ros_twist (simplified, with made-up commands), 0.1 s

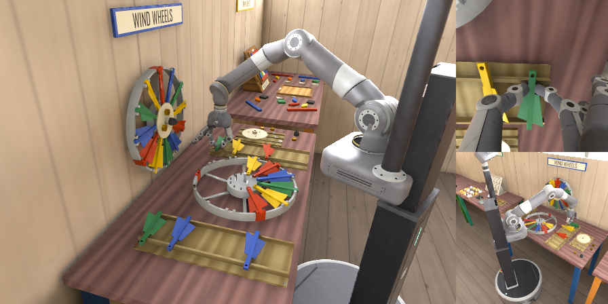R 726 95 843, 3 2 -100, 88 47 3, 8, tips 0 -17 175, 30 115 165, 0 14 178, -30 110 169. Base. Camera -291 1059 1520, 63 -63 -46, -70 -71 2

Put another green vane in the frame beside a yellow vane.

twist: {linear: {x: 0.000, y: 0.001, z: 0.004}, angular: {x: 0.00, y: 0.00, z: 0.00}}
gripper: {position: 0.000}
thumb: {thumb_x: 0.000, thumb_y: 0.000, thumb_z: 0.000}
index: {index_x: 0.000, index_y: -0.025, index_z: 0.014}
middle: {middle_x: 0.000, middle_y: 0.000, middle_z: 0.000}
ring: {ring_x: 0.000, ring_y: -0.010, ring_z: 0.006}
cmd_vel: {linear: {x: 0.000, y: 0.000}, angular: {z: 0.00}}
